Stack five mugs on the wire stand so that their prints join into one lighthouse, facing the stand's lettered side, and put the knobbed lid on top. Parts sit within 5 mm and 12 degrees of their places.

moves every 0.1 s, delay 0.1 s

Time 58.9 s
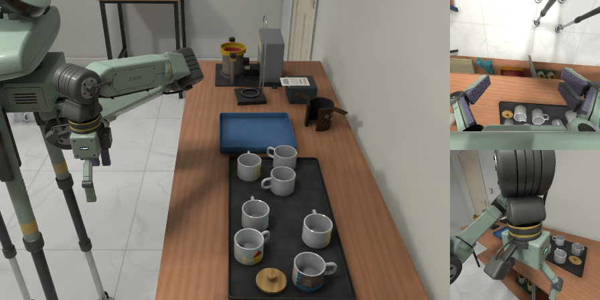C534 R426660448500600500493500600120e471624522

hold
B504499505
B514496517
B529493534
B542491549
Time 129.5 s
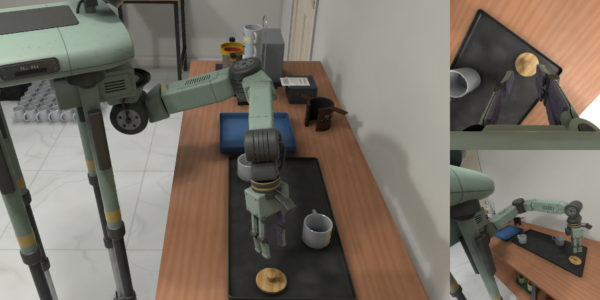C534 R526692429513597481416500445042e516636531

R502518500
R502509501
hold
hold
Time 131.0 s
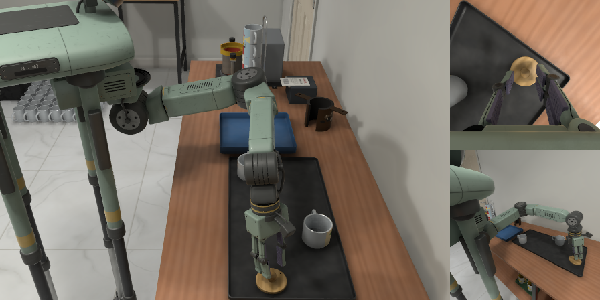C534 R527704427513597480416500445042e517641529

R500515500
R500510500
R500504500
hold
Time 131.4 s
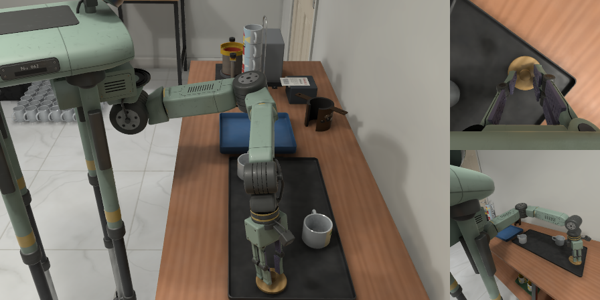C534 R526709427513597480416500445032e518643529

hold
R500500500500500500468
hold
hold
hold
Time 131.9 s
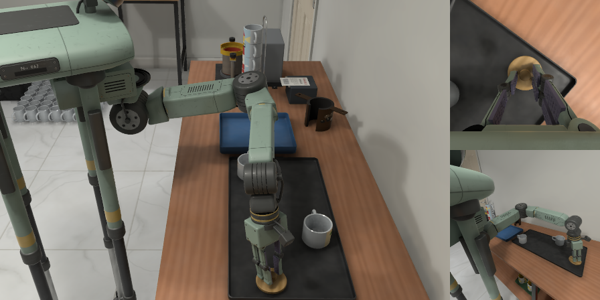C534 R526710427513597480416500445025e518644529

hold
hold
hold
hold
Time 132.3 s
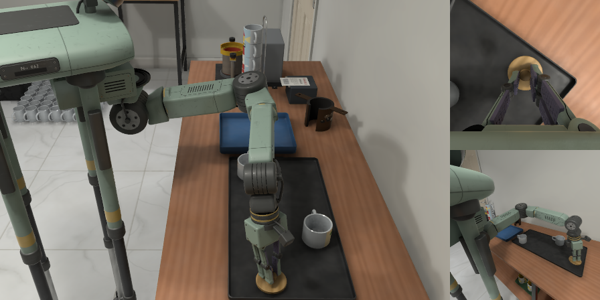C534 R526710427513597480416500445020e518644529

R500491500
R500482500
R500472500500499500500
R500466502500498500500
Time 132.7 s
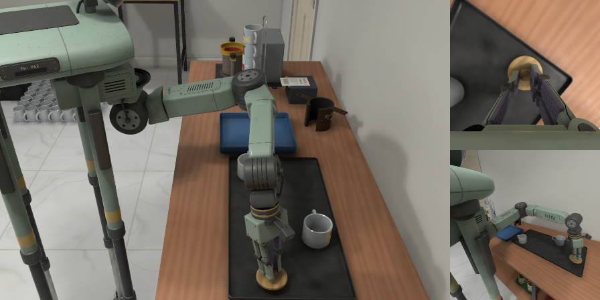C534 R526705427513597480416500445020e518642529

R499458507500496500500
R498452515500494500500e494479513
R496455528500492500500e497487523
R496462540500490500500e499495534
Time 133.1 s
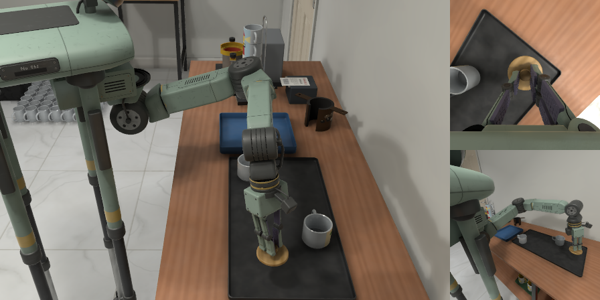C534 R526684433515597481421500438020e515633535

R496471549500489501500
R495478552501490501500
R494482555501490500500e490492548
R494485557501489500500e493507547
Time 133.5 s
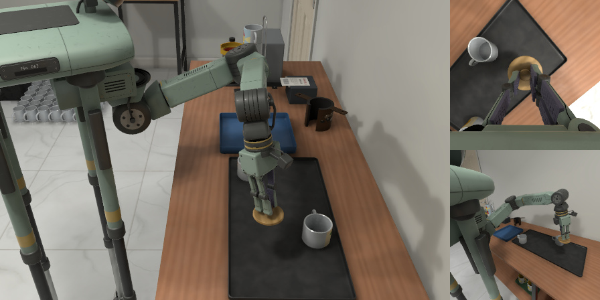C534 R523674454518597483431500427020e513630554

R495487557501489501500e492511546
R495488556501490501500e487506546
R494487556501490501500
R494487556501489501500
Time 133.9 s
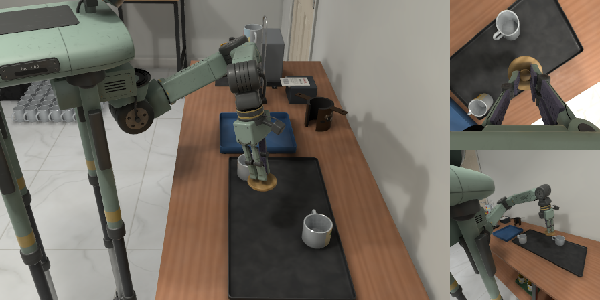C534 R522669475520597485441500419020e510632569

R495487558501489501500e469492549
R495487556500490500500
R494487556500489500500
R494487557501489501500
